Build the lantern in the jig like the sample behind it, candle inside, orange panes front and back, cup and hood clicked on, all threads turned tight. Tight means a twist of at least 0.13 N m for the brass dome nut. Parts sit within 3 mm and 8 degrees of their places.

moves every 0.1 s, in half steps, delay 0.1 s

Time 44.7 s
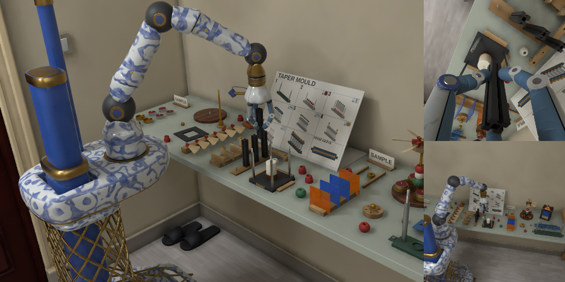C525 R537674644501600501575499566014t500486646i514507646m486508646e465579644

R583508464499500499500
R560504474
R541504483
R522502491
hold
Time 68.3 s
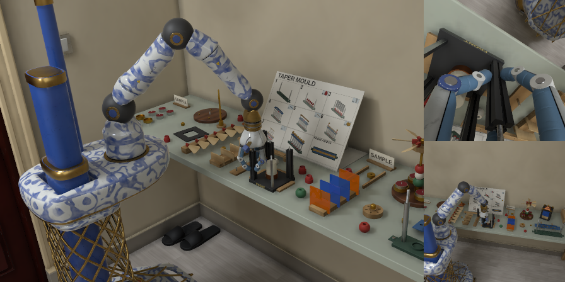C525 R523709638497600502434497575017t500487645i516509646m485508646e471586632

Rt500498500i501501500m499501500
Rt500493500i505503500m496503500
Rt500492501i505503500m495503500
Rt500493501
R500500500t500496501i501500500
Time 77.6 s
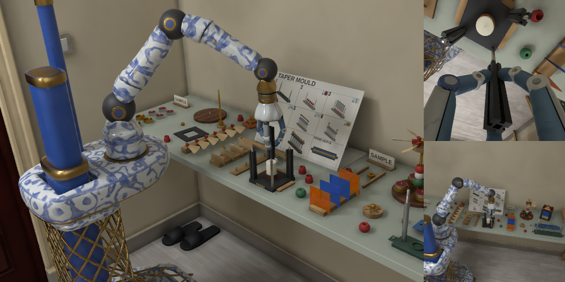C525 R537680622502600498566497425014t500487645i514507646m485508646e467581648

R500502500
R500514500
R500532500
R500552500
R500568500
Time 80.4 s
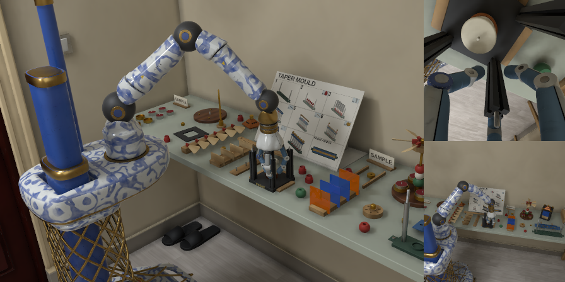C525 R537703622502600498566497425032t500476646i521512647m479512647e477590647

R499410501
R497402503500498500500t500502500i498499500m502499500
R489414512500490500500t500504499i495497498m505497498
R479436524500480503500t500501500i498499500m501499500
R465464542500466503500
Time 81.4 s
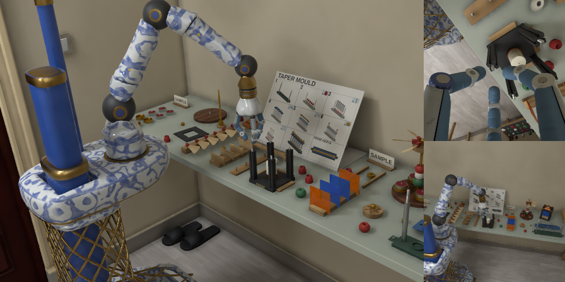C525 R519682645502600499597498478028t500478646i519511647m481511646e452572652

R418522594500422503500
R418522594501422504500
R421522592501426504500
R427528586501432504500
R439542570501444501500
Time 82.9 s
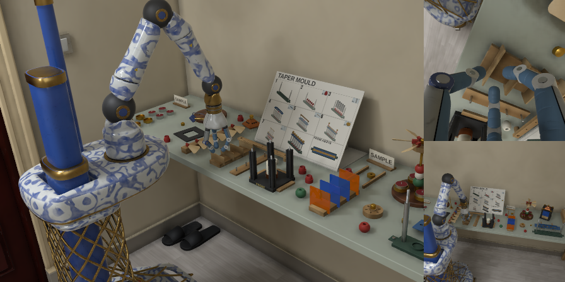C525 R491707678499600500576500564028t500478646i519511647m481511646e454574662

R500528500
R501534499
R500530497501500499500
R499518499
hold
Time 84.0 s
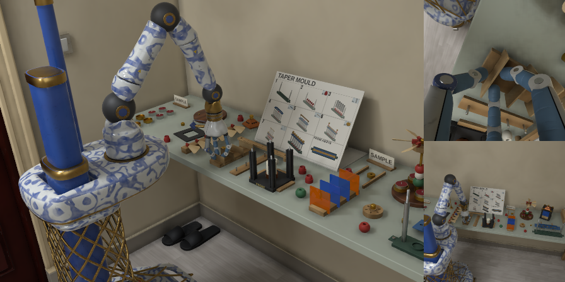C525 R491714677500600501576500565018t500483646i514508647m485509647e459578664

Rt500504500i495497500m504498500
Rt500504500i495497500m504497500
Rt500505500i495497500m504497500
Rt500505500i495497499m505497500
Rt500499500i499499499m505498500
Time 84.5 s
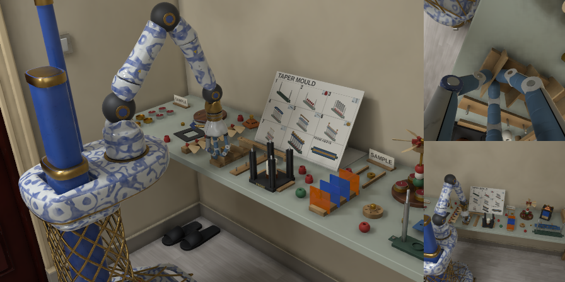C525 R491714677500600501576500565005t500489647i508505648m490506647e459578664

Rt500499500m505497500
Rt500502499i498498499m502499499
Rt500511495i488493493m510494493
Rt500518491i479488486m519489485
Rt500522487i474485479m525485479
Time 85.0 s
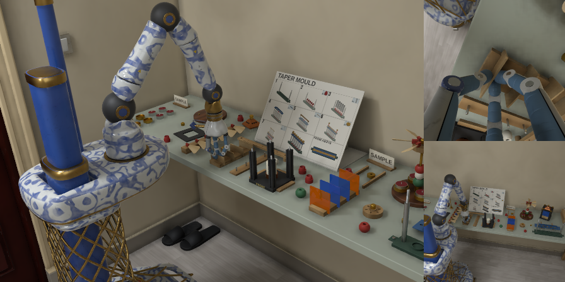C525 R491714677500600501576500565000t500490646i506504646m494504646e459578664

hold
hold
R501492501500500503500
R501480501498500504500
R500464500
R500448500
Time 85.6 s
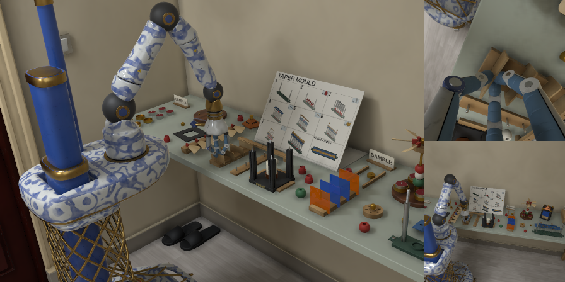C525 R491711678498600500576501565000t500490646i505504646m495504646e456576663

R500424500
R500406497
R505398490
R514402480
R528420459
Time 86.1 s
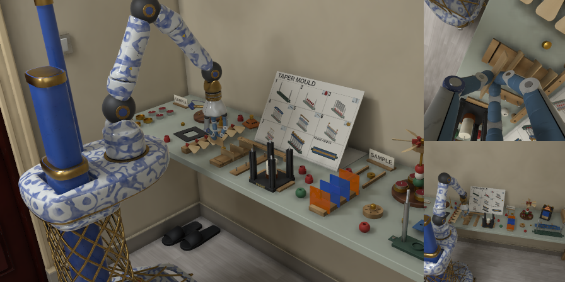C525 R492689676499600500576501565000t500491646i505504646m495504646e440567655

R540442440
R554470420
R565488405
R570500395
R569502394
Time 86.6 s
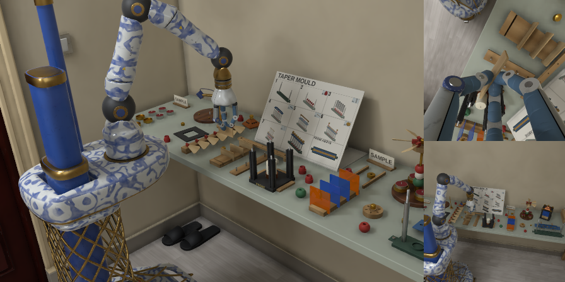C525 R505679657498600501576501565000t500491646i505504646m495504646e443567649

R567504395
R565504402500500500500
R556504415
R545502430
R531500451
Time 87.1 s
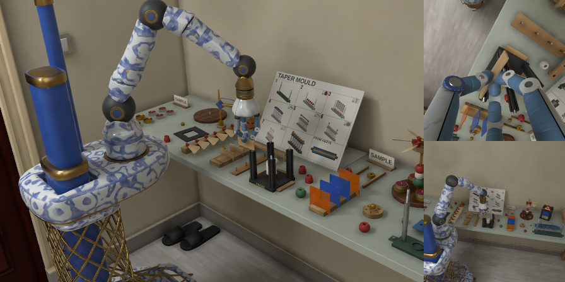C525 R520680631497600502576501565000t500491646i505504646m495504646e456573642

R522500467
R511500485
hold
hold
hold
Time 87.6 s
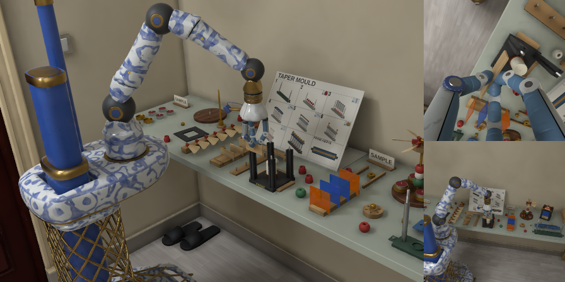C525 R524680625497600501576501565000t500491646i505504646m495504646e458575641

R511502509
R519506518499500501500
R525510526
R528512529
R520518520500498500500
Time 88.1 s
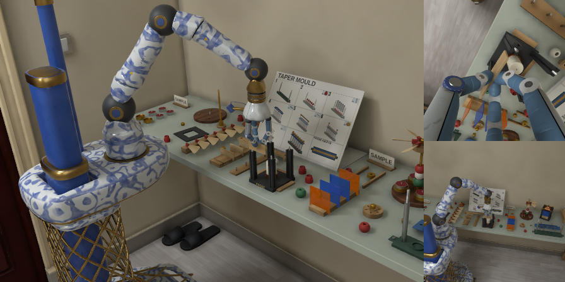C525 R528681629497600500576502565000t500491646i505504646m495504646e463578643

R511522509
R503514503
hold
hold
R499500499
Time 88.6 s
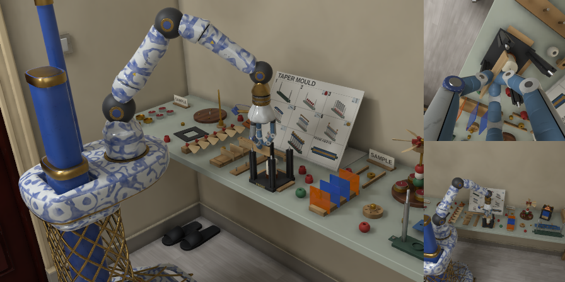C525 R530684631497600500575502566000t500491646i505504646m495504646e465579643

hold
hold
R500500500
R500502500
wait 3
R500506500
R500512500
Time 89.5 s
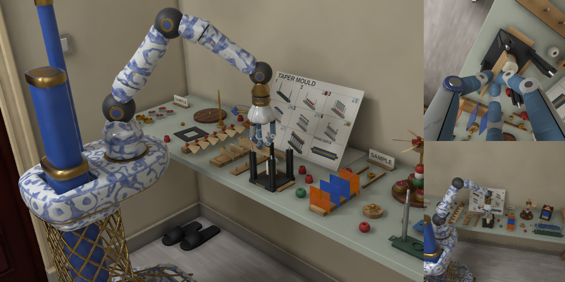C525 R530685631497600500575502566000t500491646i505504646m495504646e465579643

R500514500
R500512500
R500508500
hold
hold
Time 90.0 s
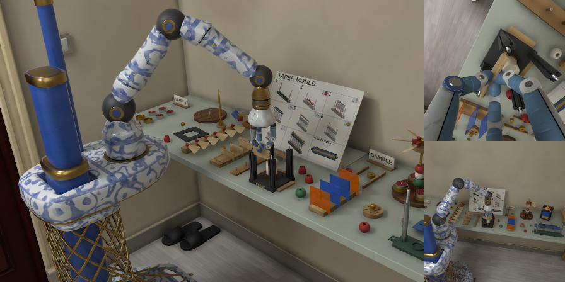C525 R530688631497600500575502566000t500491646i505504646m495504646e466580643

hold
R500512500
R500528500
R500546500
R500558500
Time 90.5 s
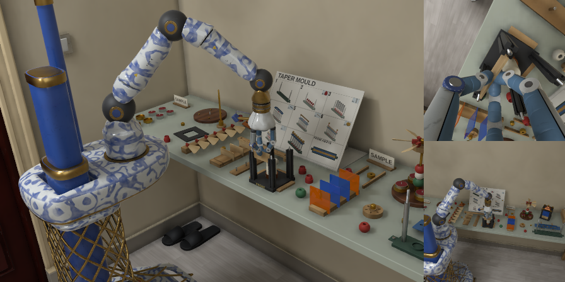C525 R530694631496600500575502566000t500491646i505504646m495504646e469582643

R500566500
R500568500
R500560500
R500548500
R500534500
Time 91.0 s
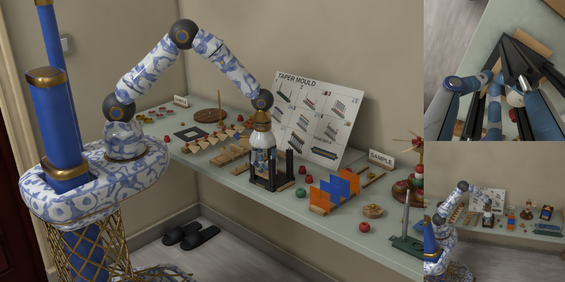C525 R530710631496600500575503566000t500491646i505504646m495504646e476590642

R500522500t500516491i481488486m518489486
R500510500t500505497i493496496m507496496
Rt500499500i501500500m499500500
Rt500499500i501501500m499500500
Rt500499500i501501500m499501500
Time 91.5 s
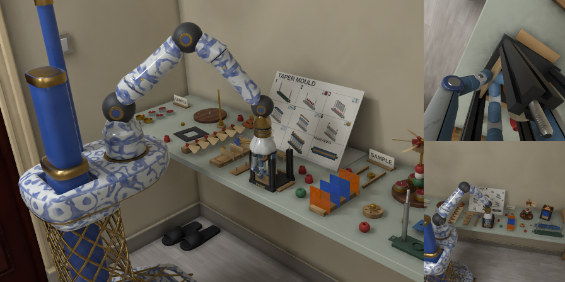C525 R530713631497600500575502566004t500488647i507505647m493505646e478591642

Rt500499499i502501499m498501499
Rt500496499i505502499m496502499
Rt500495500i505502500m495502500
Rt500497501i505502501
Rt500500501
Rt500501500
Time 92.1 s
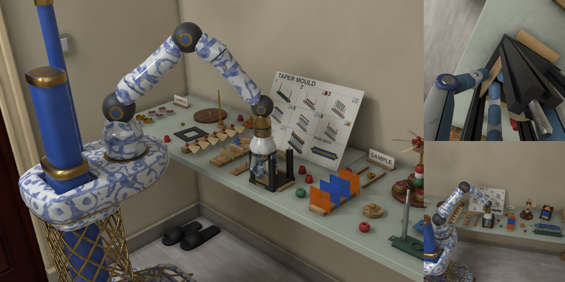C525 R530713631497600500575502566014t500483647i512507646m488507646e478591642

hold
hold
R500486500
R500468500
R499446499
R499426499
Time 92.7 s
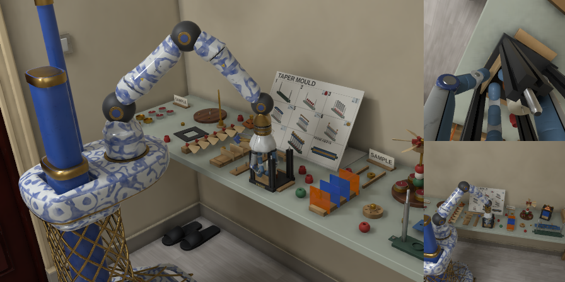C525 R530708631497600500575502566014t500484646i513508647m487507646e475588642

R500406500
R498396504t500497500i503502500m497502500
R492406512t500494500i506503500m494504500
R486428523t500494500
R476456543500502500500i504502500
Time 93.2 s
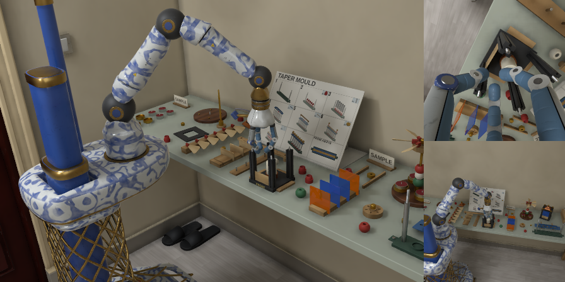C525 R529684632497600500575502566022t500480646i516509646m484510646e463577644

R465482563
R453504585
R445520597500500500500
R439526605
R437528610501502499500
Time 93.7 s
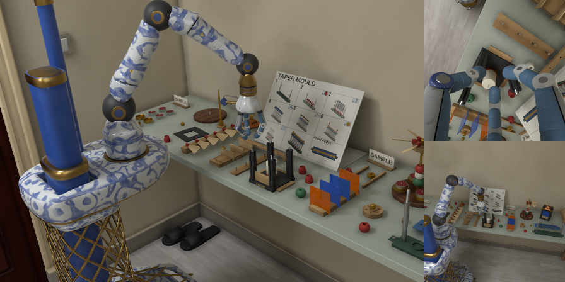C525 R518683653498600500576502565028t500478646i519511646m482511646e454572652

R437528610
R439532605
R446542593
R457554575501500499500
R472566549
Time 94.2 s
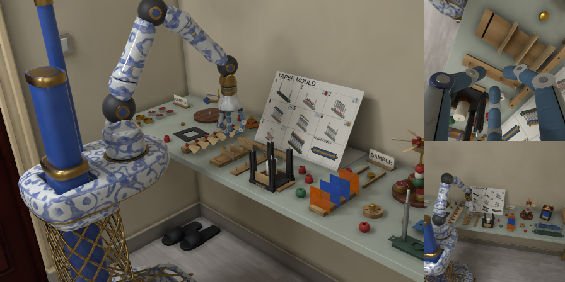C525 R504693680499600500576501565028t500478646i519511646m481511646e451573662

R484570527
R494556511
R498538504
R500518500
R499506499
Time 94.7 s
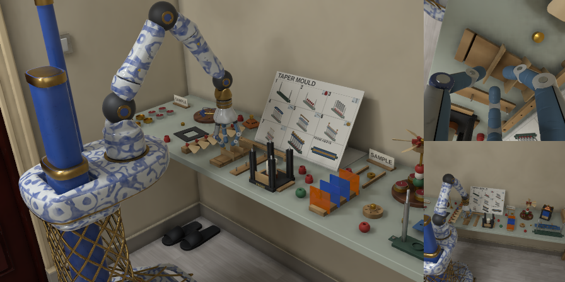C525 R501707685499600500576501565028t500478646i519511646m482511646e458578667

hold
hold
R501512501
R501526501
R501532499500498500500
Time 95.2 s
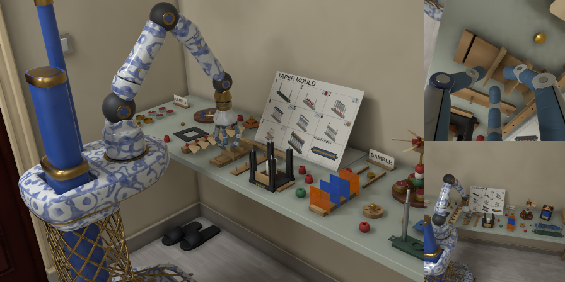C525 R501709686499600500576500565028t500478646i519511646m482511646e460580668

R501530499
R500518500
R500506500
hold
Rt500503500i498499500m501499500
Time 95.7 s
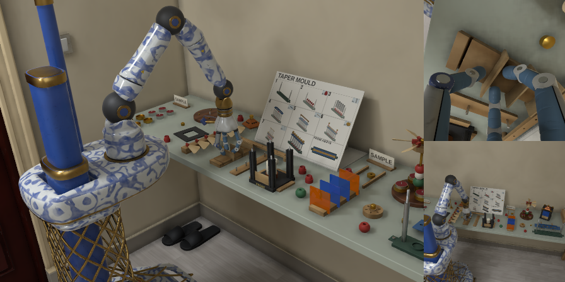C525 R501714685499600500576500565028t500478646i519511646m482511646e462582669

Rt500505500i496498500m503498500
hold
Rt500505500i496498500m503498500
Rt500505500i496498500m503498500
Rt500505500i496498500m503498500
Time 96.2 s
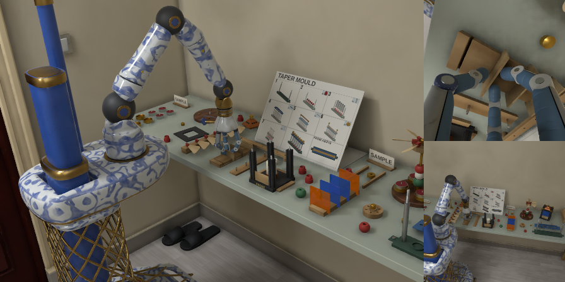C525 R501714685499600500576500565018t500484647i515509647m485509646e462582669

Rt500505500i496497500m504498500
Rt500505500i496497500m504498500
Rt500505500i496497500m504498500
Rt500500499i499500500m504497500
Rt500499499m504497500
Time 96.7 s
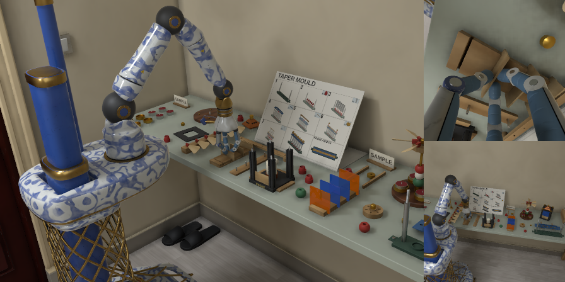C525 R501714685499600500576500565007t500490647i510506647m489507647e462582669

Rm504497500
Rt500505498i494496497m504497497
Rt500513494i485490491m513492491
Rt500520489i477486483m520487484
Rt500521487i477486482m521486482
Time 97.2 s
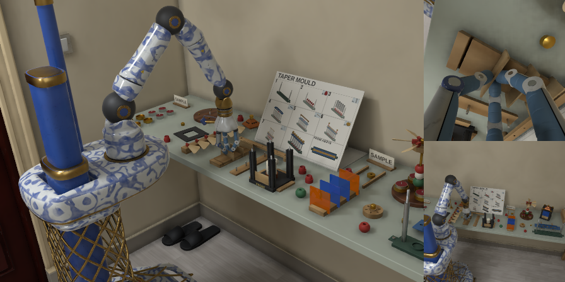C525 R501714685499600500576500565001t500491646i506505645m494505645e462582669

Ri479486483
Ri478486482
hold
Rm520486484
hold
R500498500
R500490500500500503500
R500480500498500504500
R500462500498500504500
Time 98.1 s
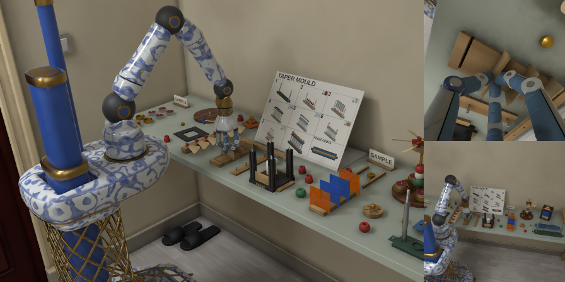C525 R501712685498600500576502565000t500491646i505505645m494505645e461581668

R500442500m522486482
R501416499
R502398496t500519488
R508394488500492500500
R520402477500482500500
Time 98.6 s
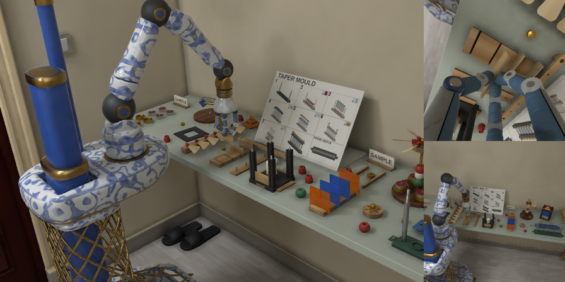C525 R501690684497600500574502567000t500491646i505505645m495505645e449572661

R538426458499468501500
R553452439499456501500
R570478419500442500500
R581494404499430499500
R588502397499424499500
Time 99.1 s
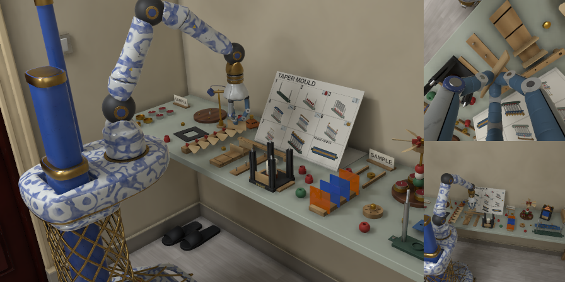C525 R516678667498600499538502592000t500491645i505505645m495505645e451571653

R587504399499424499500
R588504397499424499500
R587502396499424499500
R585502400499426499500
R579504405499430499500
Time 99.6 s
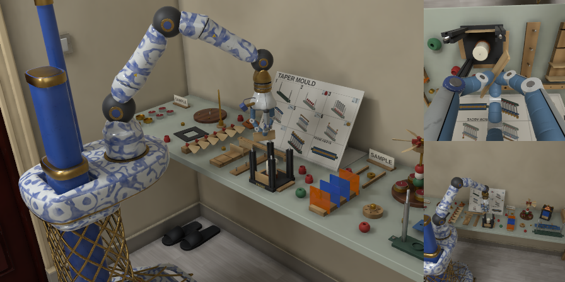C525 R538679639498600498471501596000t500491645i505505645m495505645e466581640

R568504420499440499500
R555502435499452499500
R540502454499466499500
R526502472499478499500
R513500488499488499500
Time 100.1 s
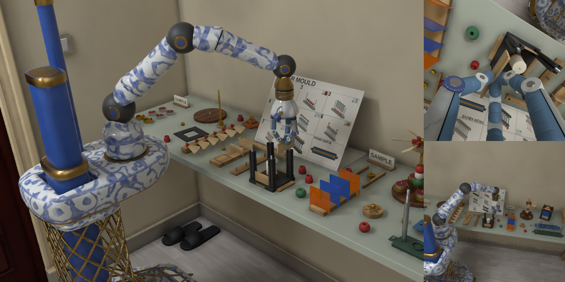C525 R551680623499600497436501577000t500491645i505505645m495505645e475590631

hold
R500500500
hold
R499500501
R491502511
R482504519
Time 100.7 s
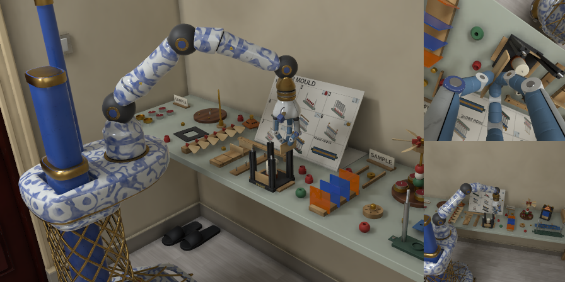C525 R551680624500600497435502576000t500491645i505505645m495505645e475590632

R476508527501498499500
R473512530
R479518521
R491520511
R497514503
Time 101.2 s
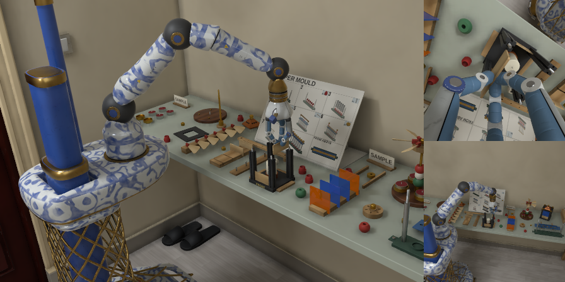C525 R546684630500600497434502575000t500491645i505505645m495505645e472586634

R500506500
hold
R500500500
hold
R500500500500498500500
hold
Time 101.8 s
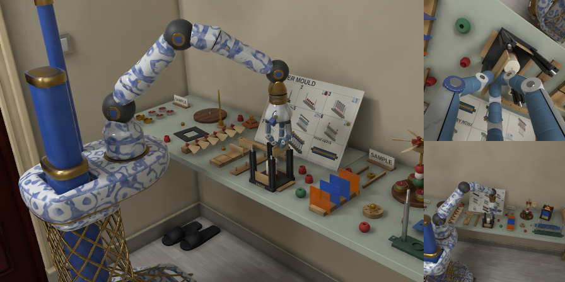C525 R546685630500600498434502575000t500491645i505505645m495505645e473587633

hold
R499500501
hold
R500500500
hold
R500506500
R500512500
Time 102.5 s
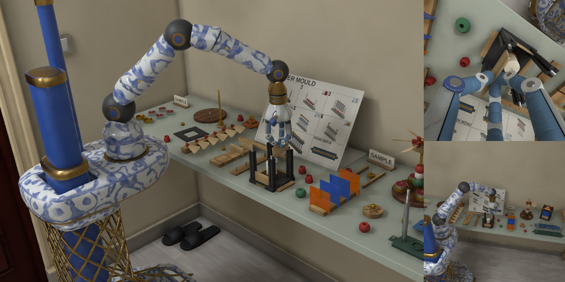C525 R546685630500600498433502574000t500491645i505505645m495505645e473587633

R500514500
R500512500
R500508500
hold
hold
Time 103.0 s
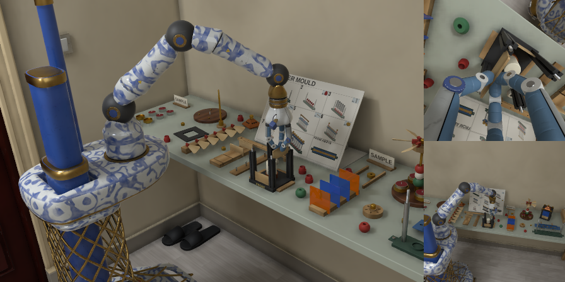C525 R546688630500600498433502574000t500491645i505505645m495505645e474588633

hold
R500512500
R500528500
R500546500
R500558500
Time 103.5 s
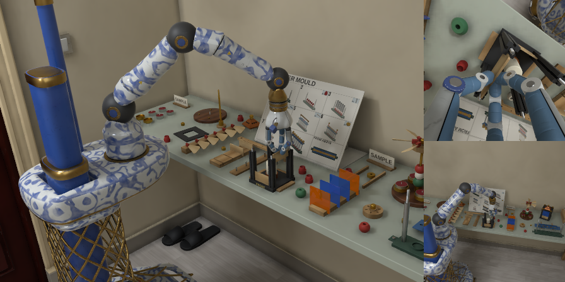C525 R546693630500600498433502574000t500491645i505505645m495505645e476590633

R499568501
R499568501
R499560501
R500548500
R500534500
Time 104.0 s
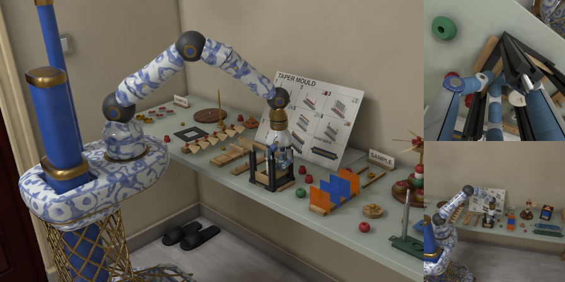C525 R546710630500600498433502575000t500491645i505505645m495505645e482597633

R500520500t500515491i483489487m517489487
R500510500t500505497i494496496m506496496
Rt500499500i501500500m499500500
Rt500499500i501501500m499501500
Rt500499500i501501500m499501500
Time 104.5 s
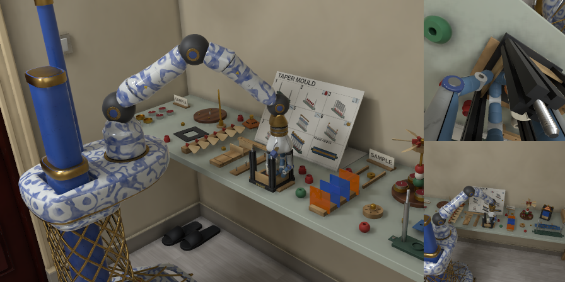C525 R546713630500600498433502575004t500489646i507506646m493506645e483599632

Rt500499500i502501500m498501500
Rt500498499
Rt500498499
Ri502501500m498501500
Rt500499500i503501500m497501500
Rt500499501i504501501m497501501
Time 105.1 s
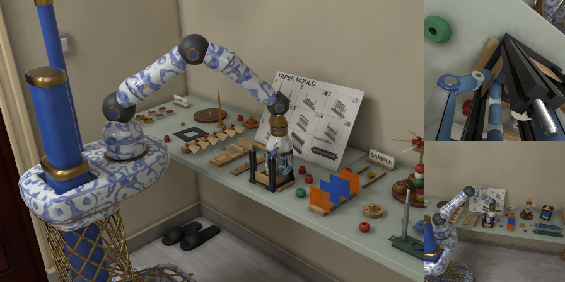C525 R546713630500600498433502575009t500486645i509507645m491507645e483599632

Rt500498501m497500501
Rm498500501
hold
Ri501500500
R500496500
R500484500m499500500
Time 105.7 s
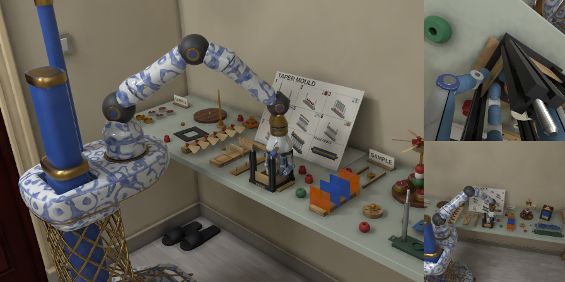C525 R546712630500600498433502575014t500485646i513508646m487507646e482599632

R499470499
R499446499
R500424500
R500404500
R499396501501502501500t500497500i503502500m497502500
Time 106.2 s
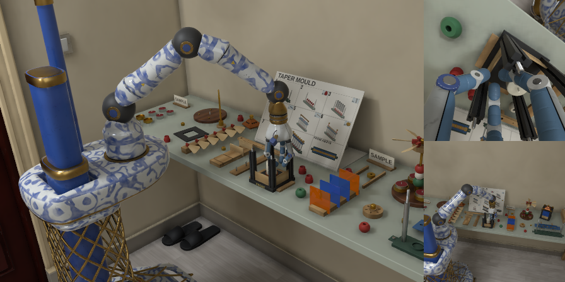C525 R546696630501600498433502574015t500485646i513508646m487507646e476591633

R494404511501508501500t500494500i506503500m494504500
R486426523501516501500t500494500
R476454543500530500500
R465478560500544500500
R453498579501558499500
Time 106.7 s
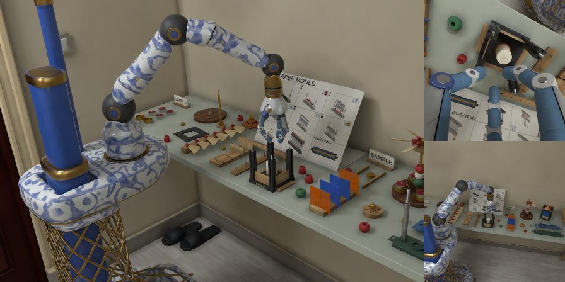C525 R541680638501600498451502587028t500478646i519511646m481511646e468582638

R443512596503568500500
R439520605503576500500
R436522608501580501500
R433520611501580501500
R434520612503580500500
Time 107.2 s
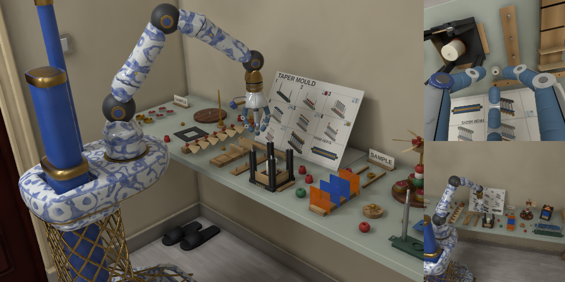C525 R525684666500600499517501599028t500478646i519511646m481511646e459576653

R437522607503578500500
R440526601503574500500
R450540585503562500500
R461558564501550501500
R475570541501532501500
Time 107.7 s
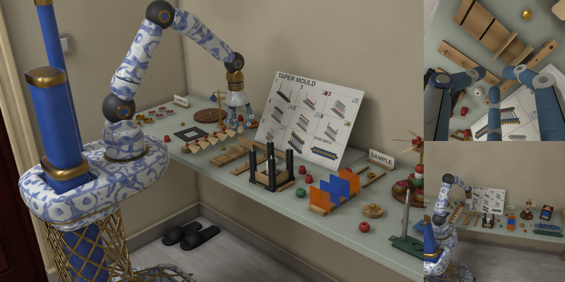C525 R511694690500600499571501571028t500478646i519511646m481511646e456577667

R486570523503518500500
R494556511
R499538501
R500520500
R500506500500500500500
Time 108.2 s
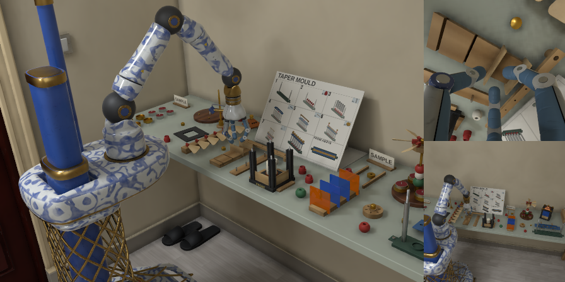C525 R510707694500600500576500565028t500478646i519511646m481511646e461583672

hold
hold
R501514499
R501528499
R503534500
R503530500
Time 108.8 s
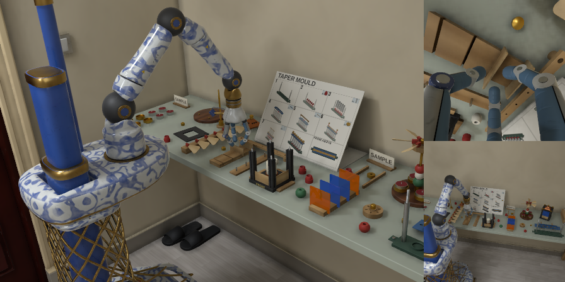C525 R510711693499600500576500565028t500478646i519511646m481511646e464586673

R501518499
hold
R500500500
Rt500502500i498499500m502499500
Rt500504500i496498500m504498500
